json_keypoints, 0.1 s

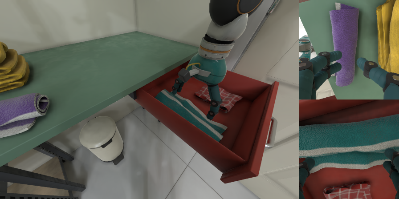R 360 -226 805, 0 0 -100, 97 26 0, 118, tips 0 -68 146, 12 67 147, -12 67 147. L 374 297 998, 10 2 -100, 98 15 10, 25, tips 0 22 145, 12 -20 146, -12 -20 147. Base. Head -18 45. Camera 185 -25 1039, 67 -22 -71, -31 -95 0
{"right": {"points": [359.9, -225.5, 924.9, 293.8, -243.8, 804.7, 426.8, -207.9, 805.1], "thumb": [0.0, -67.8, 145.7], "index": [11.5, 67.0, 146.9], "middle": [-11.5, 67.0, 146.9]}, "left": {"points": [362.5, 294.8, 1117.4, 396.1, 300.2, 1000.2, 352.3, 293.3, 995.8], "thumb": [0.0, 21.6, 145.4], "index": [11.5, -19.9, 146.2], "middle": [-11.5, -20.3, 146.5]}, "base": [0.0, 0.0, 0.000], "head": [-0.316, 0.785]}

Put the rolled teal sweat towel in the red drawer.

{"right": {"points": [366.9, -240.3, 921.7, 303.3, -255.8, 801.6, 431.3, -225.4, 801.9], "thumb": [0.0, -64.4, 146.2], "index": [11.5, 63.7, 147.4], "middle": [-11.5, 63.8, 147.4]}, "left": {"points": [362.6, 294.8, 1117.3, 396.0, 300.1, 1000.1, 352.4, 293.3, 995.7], "thumb": [0.0, 21.1, 145.3], "index": [11.5, -20.0, 146.1], "middle": [-11.5, -20.9, 146.5]}, "base": [0.1, 0.0, 0.000]}
